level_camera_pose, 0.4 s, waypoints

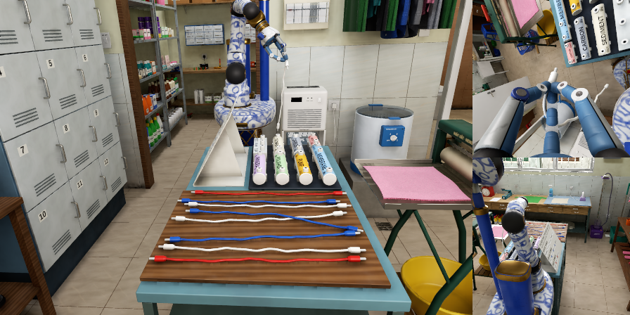R 205 126 1474, 54 78 -32, -37 56 74, 0, tips 0 -8 148, 5 3 147, -8 7 148. Base. Camera 1345, -1 37 93, 100 4 0
R551531618554578468463556574000t500500500i500500500m500500500 B500500500

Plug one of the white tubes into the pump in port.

Rt500508496i492495495m511492494
